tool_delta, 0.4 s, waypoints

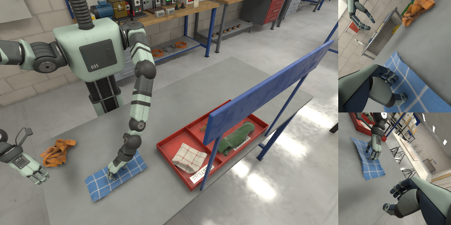R -489 629 286, 0 100 1, 84 0 -54, 27, tips 13 20 105, 18 59 105, 3 59 105, -11 59 102. L -242 757 355, -1 100 0, 82 1 58, 36, tips 13 -15 104, 18 -63 105, 4 -63 105, -10 -64 102. Base. Camera 770, -1 72 69, 100 1 0

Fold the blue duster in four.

R499501500500500500499t500500500i500500500m500501500r500500500 L500501504500500500496t500496500i500504500m500503500r500503500 B500500500
